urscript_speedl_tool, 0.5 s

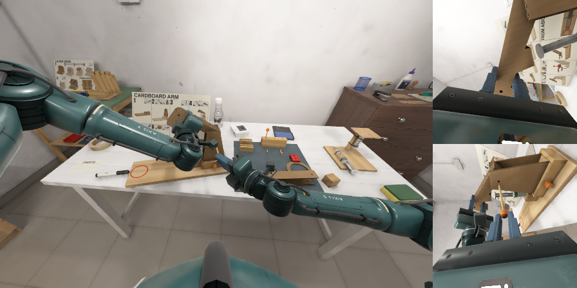R 12 334 344, -63 15 76, 26 97 3, 14. L -109 250 475, -17 0 98, -57 82 -10, 31. Base. Head 0 38. Camera 516, 0 62 79, 100 0 0

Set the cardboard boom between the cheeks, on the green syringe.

speedl(in_tool([0.000, 0.000, 0.000, 0.00, 0.00, 0.00]), a=5) # right
rq_move(255) # right
speedl(in_tool([0.012, 0.021, 0.000, 0.00, 0.00, 0.00]), a=5) # left
rq_move(255) # left
set_base([0.000, 0.000, 0.000])
set_head([0.00, 0.00])
